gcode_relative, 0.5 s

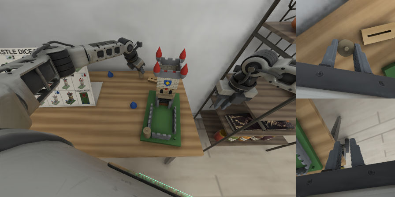R 460 -171 133, 0 -1 -100, 20 -98 1, 18. L 631 266 71, 37 -17 -91, -43 -90 -1, 31. Base. Head 20 53. Camera 110 26 526, 57 21 -79, 34 -94 0

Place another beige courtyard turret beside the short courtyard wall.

T2 G91 G1 X-93.8 Y-22.5 Z55.4 A0.0 B0.1 C-1.6 S20.9
